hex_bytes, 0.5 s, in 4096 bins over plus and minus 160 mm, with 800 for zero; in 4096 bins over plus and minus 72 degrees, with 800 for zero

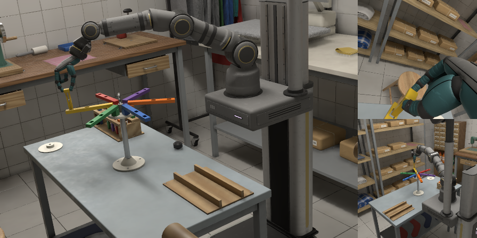R -432 461 1622, 2 97 -25, -100 0 -6, 8, tips 13 25 104, 13 54 105, 6 37 55. Base. Camera 775, -3 35 94, 100 9 0

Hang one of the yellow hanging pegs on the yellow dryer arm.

7E77FC857800800800FFF800800800800800800800800800800800800
